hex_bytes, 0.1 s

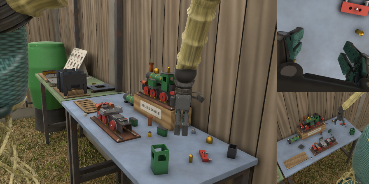R 180 393 918, -1 100 0, -17 0 -99, 88. Base. Camera 484, 0 26 97, 100 -2 0

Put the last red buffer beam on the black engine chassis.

8EB8AE83F7F780879C37A800800800
